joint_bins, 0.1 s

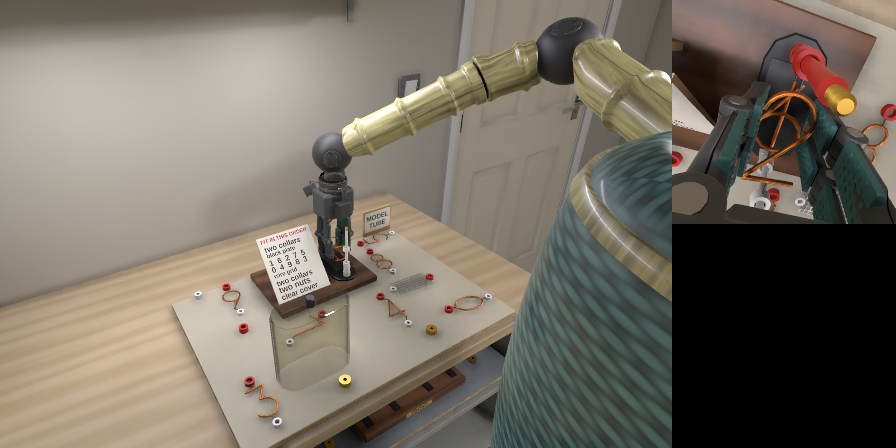R joints 110 12 59 92 -69 -64 56, 746 101 90, 0 0 -100, 23 -97 0, 36. Torso joints 678. Base. Camera -105 398 648, 82 -29 -49, -34 -94 -2

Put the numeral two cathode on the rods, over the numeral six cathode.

128 128 128 128 128 128 128 116 128 128 128 128
